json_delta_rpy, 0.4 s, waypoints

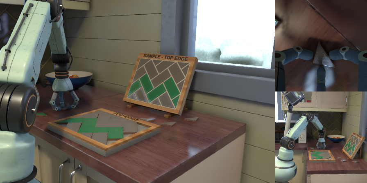R 355 395 5, 0 0 -100, 99 16 0, 37, tips 0 -27 133, 23 13 133, -23 14 133. Base. Camera -265 -651 359, 71 66 -22, 68 -73 1

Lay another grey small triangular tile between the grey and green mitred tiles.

{"arm": {"position": {"x": 0.0, "y": 0.1, "z": -0.1}, "grip": 0.19, "thumb": {"thumb_x": 0.0, "thumb_y": 5.0, "thumb_z": 0.0}, "index": {"index_x": -5.0, "index_y": -3.0, "index_z": 0.0}, "middle": {"middle_x": 4.0, "middle_y": -3.0, "middle_z": 0.0}}, "base": {"forward": 0.0, "left": 0.1, "turn_left": 0.0}}
